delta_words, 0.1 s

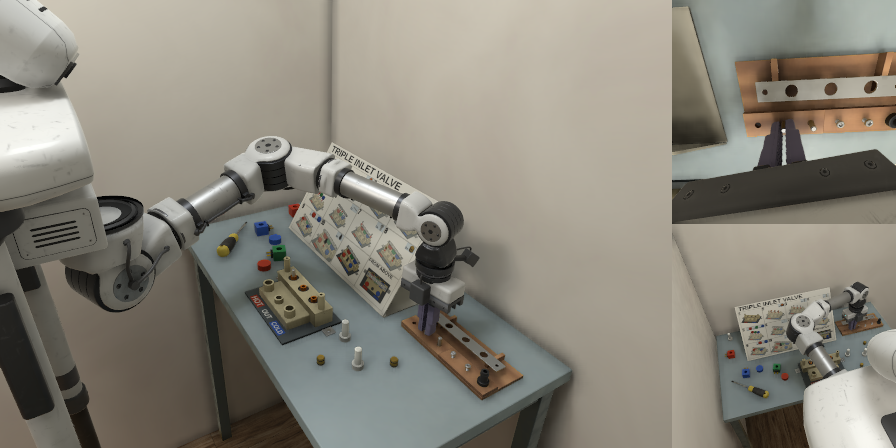R 183 613 740, 0 100 0, 65 0 -76, 7. Base. Camera 646, 1 47 88, 100 -1 0

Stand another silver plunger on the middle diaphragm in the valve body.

R close 3 B500500500
